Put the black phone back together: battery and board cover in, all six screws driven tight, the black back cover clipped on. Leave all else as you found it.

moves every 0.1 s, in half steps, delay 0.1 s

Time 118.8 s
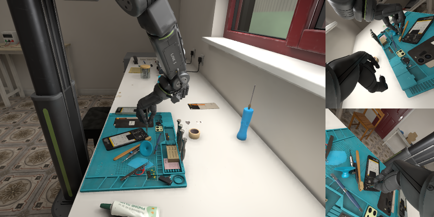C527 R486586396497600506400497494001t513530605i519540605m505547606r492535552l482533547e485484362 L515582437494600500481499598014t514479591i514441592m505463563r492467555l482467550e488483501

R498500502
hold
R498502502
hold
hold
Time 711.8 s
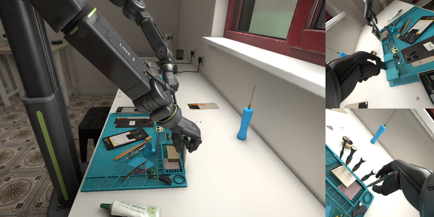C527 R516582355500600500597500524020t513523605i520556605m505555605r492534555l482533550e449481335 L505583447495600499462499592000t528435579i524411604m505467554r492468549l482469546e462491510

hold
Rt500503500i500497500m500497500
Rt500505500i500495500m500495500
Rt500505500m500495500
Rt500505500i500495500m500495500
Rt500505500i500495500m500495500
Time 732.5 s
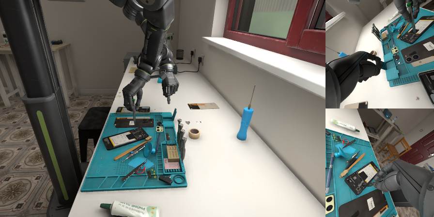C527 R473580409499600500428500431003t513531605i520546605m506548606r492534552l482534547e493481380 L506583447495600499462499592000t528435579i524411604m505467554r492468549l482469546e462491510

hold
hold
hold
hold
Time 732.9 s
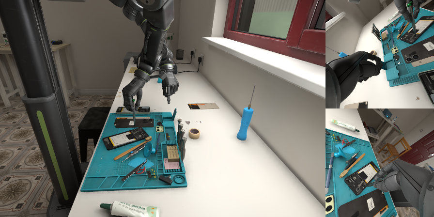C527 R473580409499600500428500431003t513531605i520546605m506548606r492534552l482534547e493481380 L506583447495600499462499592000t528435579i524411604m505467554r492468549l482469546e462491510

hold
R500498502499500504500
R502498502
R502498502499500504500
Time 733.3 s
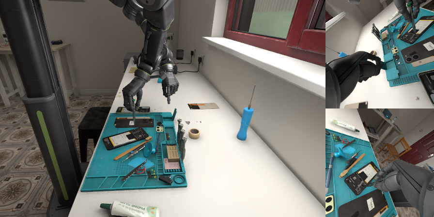C527 R473579409498600500428498431003t513531605i520546605m506548606r492534552l482534547e493481380 L506583447495600499462499592000t528435579i524411604m505467554r492468549l482469546e462491510

hold
hold
hold
hold
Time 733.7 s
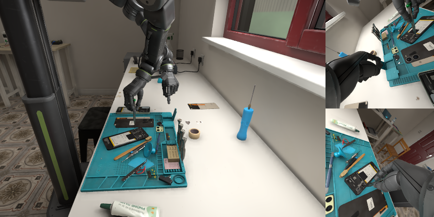C527 R473579409497600500428498431003t513531605i520546605m506548606r492534552l482534547e493481380 L506583447495600499462499592000t528435579i524411604m505467554r492468549l482469546e462491510

hold
hold
R498498502498496500500
R498498502498494500500
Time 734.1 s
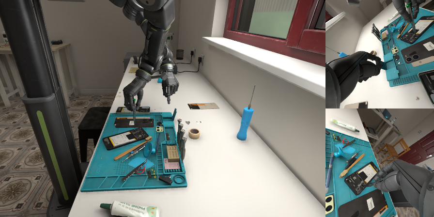C527 R473579409497600500428498430003t513531605i520546605m506548606r492534552l482534547e493481380 L506583447495600499462499592000t528435579i524411604m505467554r492468549l482469546e462491510

hold
R498498502500496500500
hold
hold
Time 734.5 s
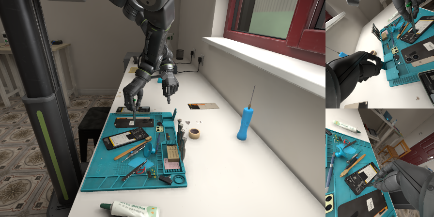C527 R473579410497600499430497428003t513531605i520546605m506548606r492534552l482534547e493481381 L506583447495600499462499592000t528435579i524411604m505467554r492468549l482469546e462491510

hold
hold
hold
R498504500
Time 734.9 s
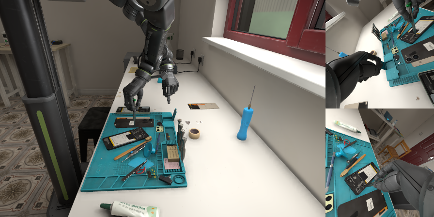C527 R473579410497600499430497428003t513531605i520546605m506548606r492534552l482534547e493481381 L506583447495600499462499592000t528435579i524411604m505467554r492468549l482469546e462491510

R498506500
hold
R498502502
hold
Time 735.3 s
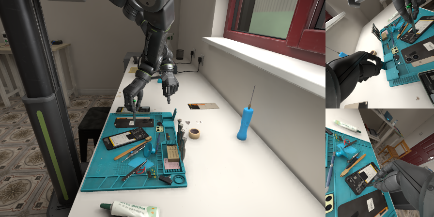C527 R473580409497600499430497428003t513531605i520546605m506548606r492534552l482534547e493482381 L506583447495600499462499592000t528435579i524411604m505467554r492468549l482469546e462491510

hold
hold
hold
hold
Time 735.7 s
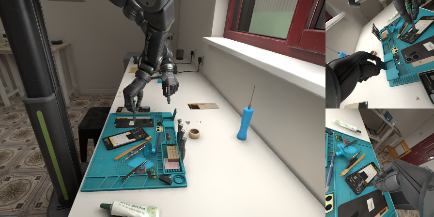C527 R473580409497600499430497428003t513531605i520546605m506548606r492534552l482534547e493482381 L506583447495600499462499592000t528435579i524411604m505467554r492468549l482469546e462491510

hold
hold
hold
hold
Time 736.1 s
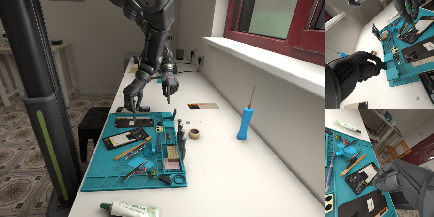C527 R473580409497600499430497428003t513531605i520546605m506548606r492534552l482534547e493482381 L506583447495600499462499592000t528435579i524411604m505467554r492468549l482469546e462491510

hold
hold
hold
R500498502
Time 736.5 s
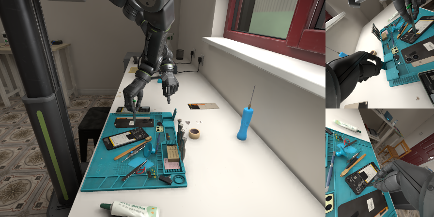C527 R473580409497600499430497428003t513531605i520546605m506548606r492534552l482534547e493482381 L506583447495600499462499592000t528435579i524411604m505467554r492468549l482469546e462491510

hold
R499496504
R498494502
R498492502
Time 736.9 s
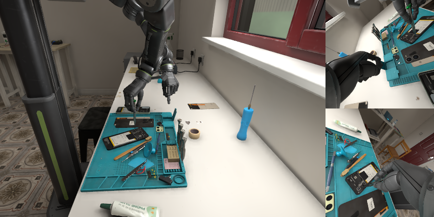C527 R474580410497600499430497428003t513531605i520546605m506548606r492534552l482534547e493481382 L506583447495600499462499592000t528435579i524411604m505467554r492468549l482469546e462491510

hold
R498494500
R496494499
hold
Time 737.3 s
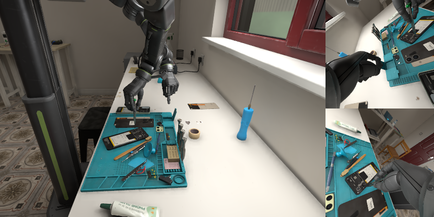C527 R474579410497600499430497428003t513531605i520546605m506548606r492534552l482534547e493481381 L506583447495600499462499592000t528435579i524411604m505467554r492468549l482469546e462491510

hold
hold
hold
hold
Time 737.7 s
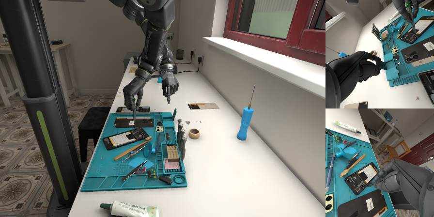C527 R473579410497600499430497428003t513531605i520546605m506548606r492534552l482534547e493481381 L506583447495600499462499592000t528435579i524411604m505467554r492468549l482469546e462491510

hold
hold
hold
R498500502t498505499
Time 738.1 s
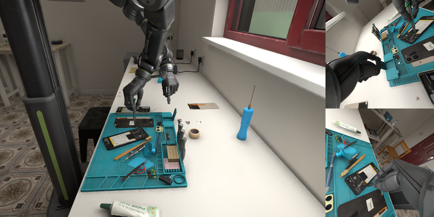C527 R473579410497600499430497428003t513531605i520546605m506548606r492534552l482534547e493481381 L506583447495600499462499592000t528435579i524411604m505467554r492468549l482469546e462491510

R498502502
R498504502
hold
hold
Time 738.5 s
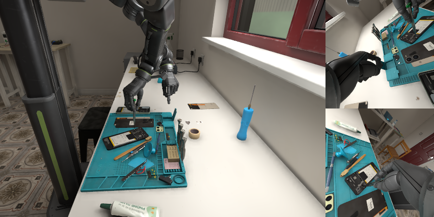C527 R473580410497600499430497428003t513531605i520546605m506548606r492534552l482534547e493481381 L506583447495600499462499592000t528435579i524411604m505467554r492468549l482469546e462491510

hold
hold
hold
hold
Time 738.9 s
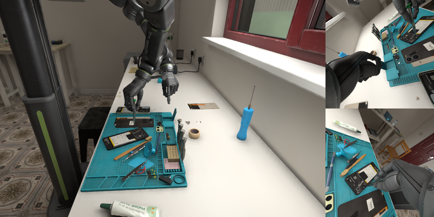C527 R473580410497600499430497428003t513531605i520546605m506548606r492534552l482534547e493481381 L506583447495600499462499592000t528435579i524411604m505467554r492468549l482469546e462491510

hold
hold
R500500502500498500500
R500500502500496500500
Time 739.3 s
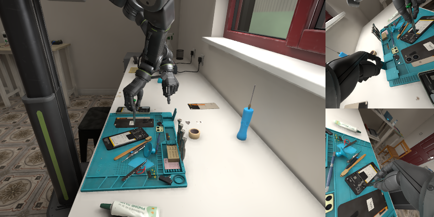C527 R474580410497600499431497428003t513531605i520546605m506548606r492534552l482534547e493481381 L506583447495600499462499592000t528435579i524411604m505467554r492468549l482469546e462491510

R500500502500494500500
R500498502
hold
Rt500505498m499495498
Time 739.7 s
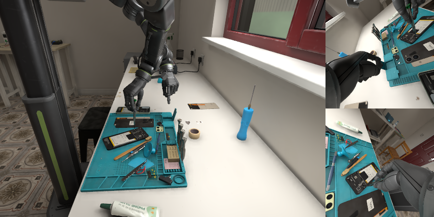C527 R474580410497600499432497426003t513531605i520546605m506548606r492534552l482534547e494481382 L506583447495600499462499592000t528435579i524411604m505467554r492468549l482469546e462491510

hold
hold
hold
R498498500500498500500
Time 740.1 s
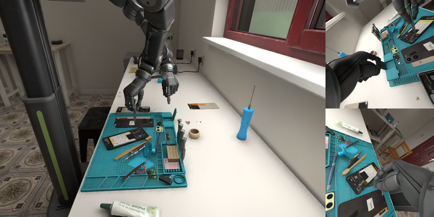C527 R474580410497600499432497426002t513531605i520546605m505547606r492534552l482534547e494481382 L506583447495600499462499592000t528435579i524411604m505467554r492468549l482469546e462491510

R498498500500496500500
hold
hold
R496500501500498500500
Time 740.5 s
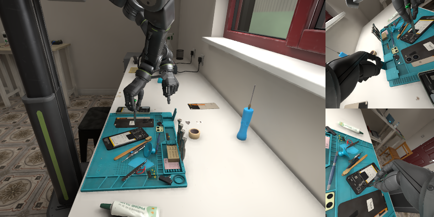C527 R474580410497600499434497425002t513531605i520546605m505547606r492534552l482534547e494481382 L506583447495600499462499592000t528435579i524411604m505467554r492468549l482469546e462491510

hold
hold
R498498500
hold
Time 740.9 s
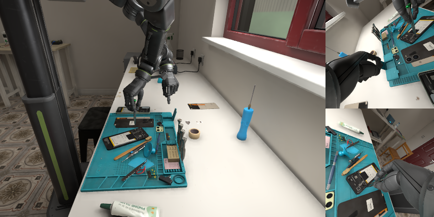C527 R474580410497600499434497425002t513531605i520546605m505547606r492534552l482534547e494481382 L506583447495600499462499592000t528435579i524411604m505467554r492468549l482469546e462491510

hold
hold
hold
R496498499
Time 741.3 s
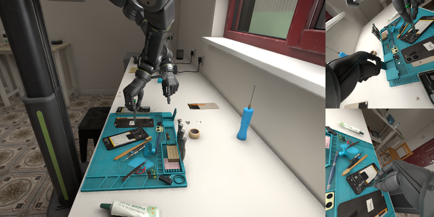C527 R474580409497600499434497425002t513531605i520546605m505547606r492534552l482534547e494481382 L506583447495600499462499592000t528435579i524411604m505467554r492468549l482469546e462491510

R494498497
hold
hold
hold
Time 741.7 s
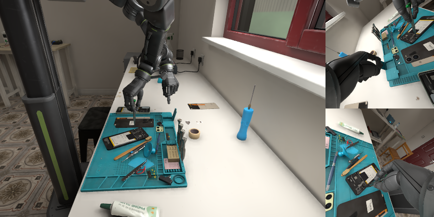C527 R473580409497600499434497425002t513531605i520546605m505547606r492534552l482534547e494481382 L506583447495600499462499592000t528435579i524411604m505467554r492468549l482469546e462491510

R498500500
hold
hold
hold
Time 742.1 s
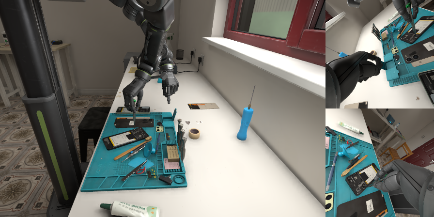C527 R474580409497600499434497425002t513531605i520546605m505547606r492534552l482534547e493481382 L506583447495600499462499592000t528435579i524411604m505467554r492468549l482469546e462491510

R498498502500498500500t498505499i499498500m500497499
R498498502500494500500
hold
hold
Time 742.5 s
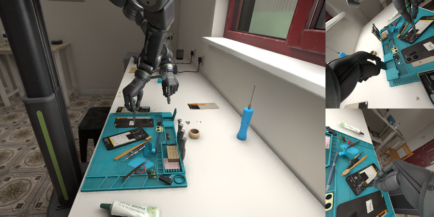C527 R474580409496600499436497423003t513531605i520546606m505547606r492534552l482534547e494481382 L506583447495600499462499592000t528435579i524411604m505467554r492468549l482469546e462491510

hold
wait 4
R500500502500498498500
R500500502500494498500
hold
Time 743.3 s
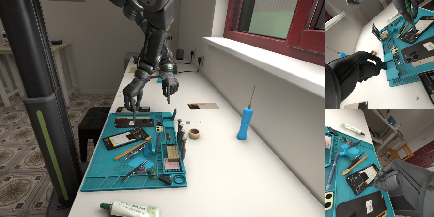C527 R474580409497600499437498423002t513531605i520546606m505547606r492534552l482534547e494481382 L506583447495600499462499592000t528435579i524411604m505467554r492468549l482469546e462491510

hold
hold
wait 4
R498498500
R498496500
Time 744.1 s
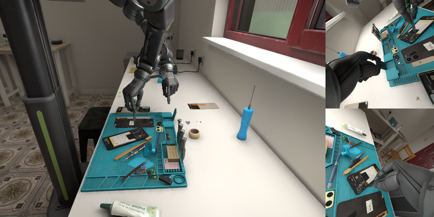C527 R474580409497600499438498421002t513531605i520546606m505547606r492534552l482534547e494481382 L506583447495600499462499592000t528435579i524411604m505467554r492468549l482469546e462491510

hold
hold
hold
hold
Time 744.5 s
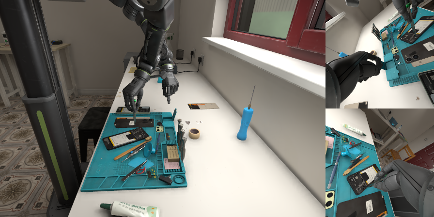C527 R474579409497600499438498421003t513531605i520546606m505547606r492534552l482534547e494481382 L506583447495600499462499592000t528435579i524411604m505467554r492468549l482469546e462491510

R498498502
hold
hold
R498498500498502500500
